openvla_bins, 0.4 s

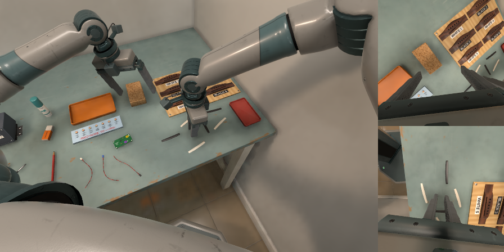R 14 15 718, 0 54 84, -28 -80 52, 22. L -198 -133 740, 24 49 84, 96 -2 -26, 128. Camera 635, 0 -55 -84

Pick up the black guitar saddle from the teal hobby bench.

92 129 122 128 113 107 43 128 128 128 128 128 128 255
